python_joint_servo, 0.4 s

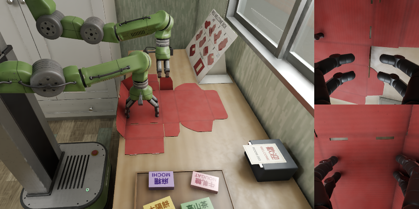R joints -20 -16 77 34 142 115 -18, 478 -50 16, 0 1 -100, -100 1 0, 111, tips 18 -63 147, 18 64 146, -18 63 147, -18 -63 147. L joints -1 10 59 35 58 -128 -41, 582 134 84, 0 -21 -98, 1 98 -21, 41, tips 19 29 131, 18 -28 131, -18 -29 131, -18 28 131. Torso joints 646. Base. Camera 500 -740 646, 5 76 -65, 100 -6 0
right.servo_j([-0.351, -0.286, 1.347, 0.585, 2.478, 2.015, -0.311])
right.gripper.move(0.111)
right.move_thumb(0.018, -0.063, 0.147)
right.move_index(0.018, 0.064, 0.146)
right.move_middle(-0.018, 0.063, 0.147)
right.move_ring(-0.018, -0.063, 0.147)
left.servo_j([-0.023, 0.168, 1.021, 0.604, 1.014, -2.236, -0.714])
left.gripper.move(0.041)
left.move_thumb(0.019, 0.029, 0.131)
left.move_index(0.018, -0.028, 0.131)
left.move_middle(-0.018, -0.029, 0.131)
left.move_ring(-0.018, 0.028, 0.131)
torso.move(0.646)
base.move(0.000, 0.000, 0.000)

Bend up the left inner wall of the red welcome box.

right.servo_j([-0.354, -0.304, 1.318, 0.600, 2.497, 1.973, -0.287])
right.gripper.move(0.095)
right.move_index(0.018, 0.052, 0.149)
right.move_ring(-0.018, -0.054, 0.149)
left.servo_j([0.147, -0.018, 1.109, 0.718, 1.114, -2.362, -0.858])
left.gripper.move(0.046)
left.move_thumb(0.019, 0.031, 0.131)
left.move_index(0.018, -0.031, 0.131)
left.move_middle(-0.018, -0.031, 0.131)
left.move_ring(-0.018, 0.031, 0.131)
torso.move(0.642)
